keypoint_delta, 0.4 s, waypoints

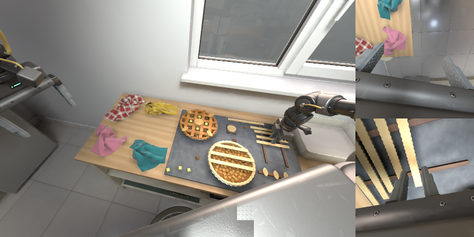R 540 656 396, 0 100 0, -22 0 -98, 26. L -337 264 229, 0 100 1, -49 0 -87, 110. Base. Head -16 50. Camera 733, 0 77 64, 100 0 0

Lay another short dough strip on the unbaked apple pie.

R523526497500500501500500501 L500500500 B500500500 E500499
